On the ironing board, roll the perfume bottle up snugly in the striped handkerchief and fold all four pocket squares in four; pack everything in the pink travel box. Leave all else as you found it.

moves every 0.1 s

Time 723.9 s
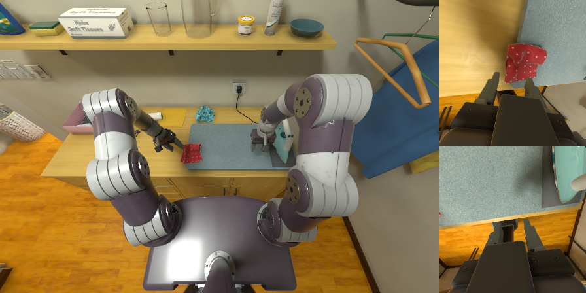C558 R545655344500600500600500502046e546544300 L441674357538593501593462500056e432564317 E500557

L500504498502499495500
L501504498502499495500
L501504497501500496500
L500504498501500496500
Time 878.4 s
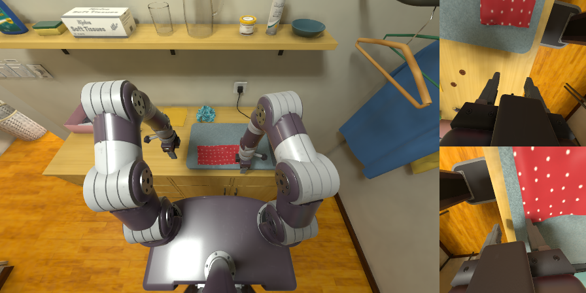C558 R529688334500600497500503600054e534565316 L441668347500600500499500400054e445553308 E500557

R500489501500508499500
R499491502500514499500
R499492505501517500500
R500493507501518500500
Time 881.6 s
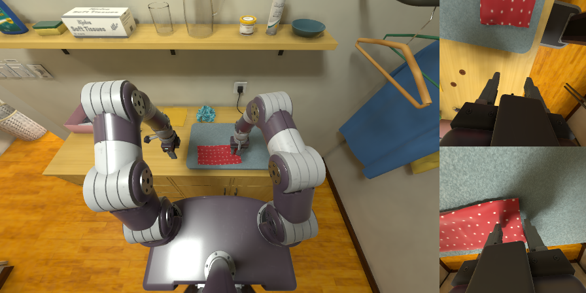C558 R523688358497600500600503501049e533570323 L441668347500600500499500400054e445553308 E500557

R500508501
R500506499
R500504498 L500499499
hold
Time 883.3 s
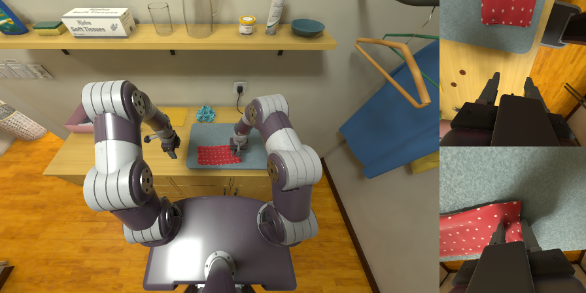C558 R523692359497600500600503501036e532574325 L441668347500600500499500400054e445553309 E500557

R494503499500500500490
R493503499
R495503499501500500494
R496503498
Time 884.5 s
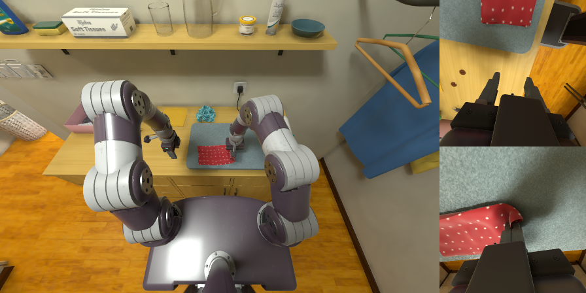C558 R517692359497600500600503502005e529574325 L441668347500600500499500400054e445553309 E500557

R498503498
hold
hold
hold
hold
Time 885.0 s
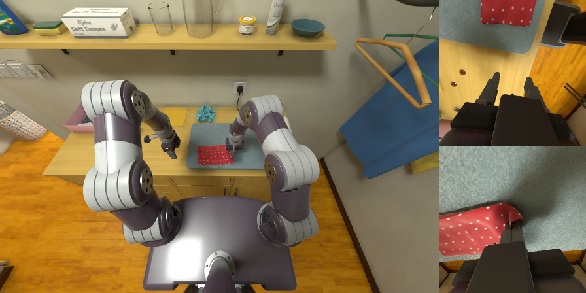C558 R517692359497600501600503502005e529574324 L441668347500600500499500400054e445553309 E500557

R500500499
R499501499
R499500499500500500490
R499497498500500499500
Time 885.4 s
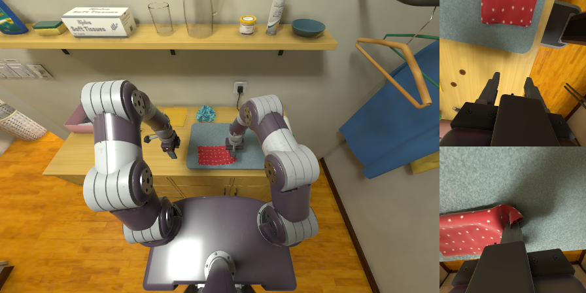C558 R517691358497600500600503502002e529574324 L441668347500600500499500400054e445553308 E500557

R499494498
R497490499
R495487499500499499500
R493485499
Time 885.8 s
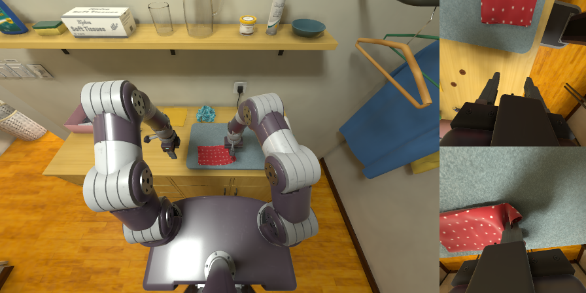C558 R515687358499600500600501502002e528572322 L441668347500600500499500400054e445553308 E500557

R491484499
R489484499
R488484499
R486483499
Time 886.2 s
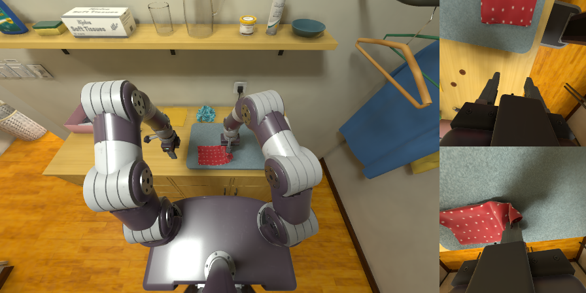C558 R511681358499600500600501503002e526568319 L441668347500600500499500400054e445553308 E500557

R483484499
R482486498
R482489499
R481492499500500500500
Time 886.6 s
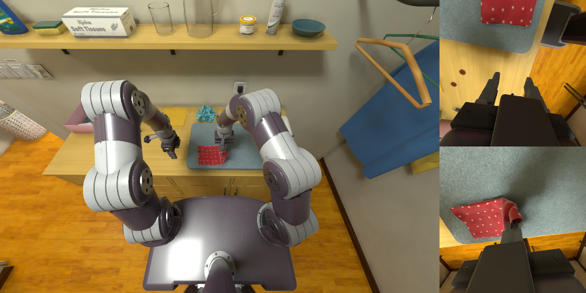C558 R503675358499600500600501502002e522565317 L441668347500600500499500400054e446553308 E500557

R480495499
R482497498
R489498499
hold
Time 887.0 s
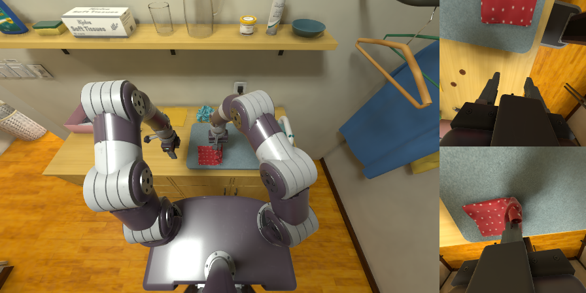C558 R496674358500600500600500502002e519566316 L441668347500600500499500400054e446553308 E500557

hold
hold
hold
hold
R492500499500500497500 L491501505
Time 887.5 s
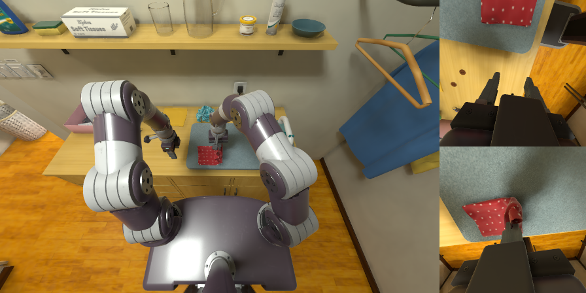C558 R496674358499600500600501503002e519565316 L441668347500600500499500400054e446553308 E500557

R484501499500500494500 L481503511
R481502499501500492500 L479504513
R482504499501500492500 L482505513
R483505499501500493500 L487506511
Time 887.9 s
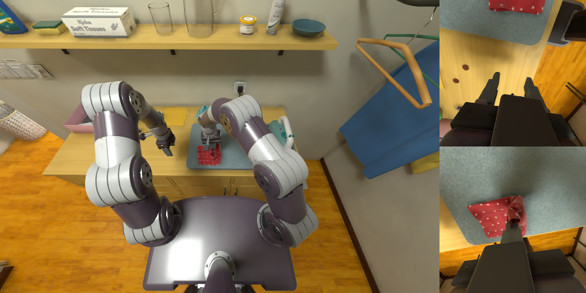C558 R489675358510599500599490502002e511570316 L433670352501600499499499400054e441556312 E500557

R484507498500499494500 L491507509
R485509499500500495500 L494507507
R486511499501500495500 L495507506
R487511499501500496500 L497507505
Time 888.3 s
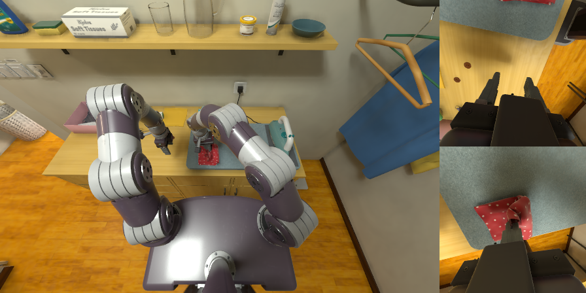C558 R482680357519598500598481503002e504577316 L430674356501600499499499400054e439560316 E500557

R487510499501500497500 L498506504
R489510499500500497500 L500504502
R491510498500500497500 L501503501
R495506499 L501502500
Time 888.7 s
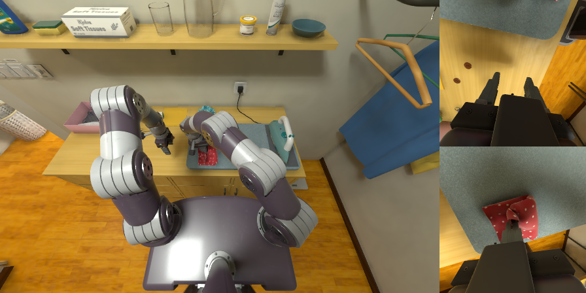C558 R477684357524597500597476503002e499584317 L429676358500600500499500400054e438562318 E500557

hold
R501499499
hold
hold
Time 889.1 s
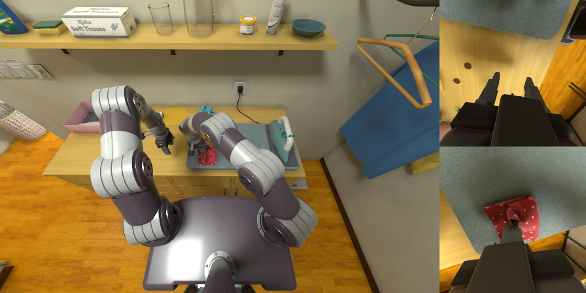C558 R477685357524597500597476503002e498585317 L429677358500600500499500400054e438563318 E500557

hold
hold
R502499499
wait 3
R507491497500500502500
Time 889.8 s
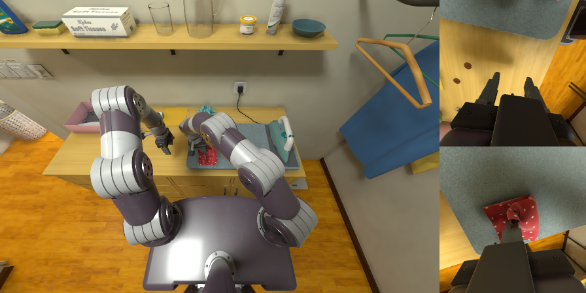C558 R477685357524597500597476503002e498585317 L429677358500600500499500400054e438563318 E500557

R514483495500500504500
R517480495500500504500
R518481496500500504500
R517483497499500504500
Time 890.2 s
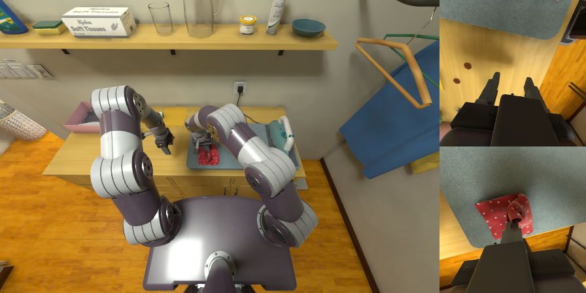C558 R483678356518598501598482503002e505574315 L429677358500600500499500400054e438563318 E500557

R518485499499500504500
R518486500500500504500
R518486500500500505500
R519488499499500505500
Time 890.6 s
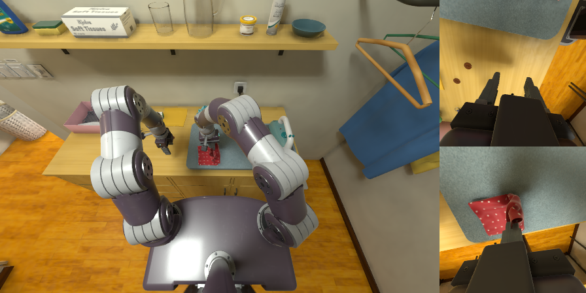C558 R490672356511599501599489503002e512567314 L429677358500600500499500400054e438563318 E500557

R519490499499500504500
R518492499500500504500
R518493500500500504500
R518495499500500505500
